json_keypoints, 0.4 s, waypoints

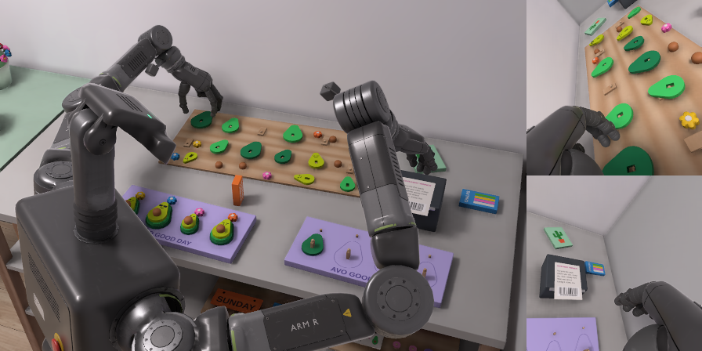R 570 -127 277, 0 0 -100, 100 0 0, 96, tips 15 -12 123, 21 106 124, 4 106 125, -13 107 122, -28 104 102. L 544 584 53, 0 0 -100, -72 70 0, 64, tips 15 -8 125, 23 -86 125, 6 -86 125, -10 -40 66, -21 -39 60. Base. Camera -122 -769 1034, 42 65 -63, 83 -56 -3
{"right": {"points": [570.7, -126.5, 396.7, 512.4, -126.7, 276.8, 628.4, -126.7, 276.5], "thumb": [14.9, -12.0, 123.1], "index": [21.1, 105.6, 124.2], "middle": [3.9, 106.3, 125.3], "ring": [-12.6, 106.7, 121.6], "little": [-28.2, 104.3, 102.2]}, "left": {"points": [544.7, 585.0, 173.4, 514.5, 613.5, 53.3, 574.5, 555.4, 53.5], "thumb": [15.3, -7.5, 124.5], "index": [23.4, -85.8, 125.4], "middle": [6.1, -86.4, 125.4], "ring": [-9.8, -40.2, 66.0], "little": [-21.5, -39.0, 59.8]}, "base": [0.0, 0.0, 0.000]}

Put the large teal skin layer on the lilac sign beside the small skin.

{"right": {"points": [570.6, -126.4, 396.6, 512.5, -126.5, 276.7, 628.5, -126.6, 276.5]}, "left": {"points": [544.7, 583.9, 144.2, 514.6, 612.3, 24.1, 574.4, 554.4, 24.3], "middle": [6.1, -86.5, 125.5], "ring": [-9.8, -40.3, 65.8], "little": [-21.0, -39.1, 59.2]}}
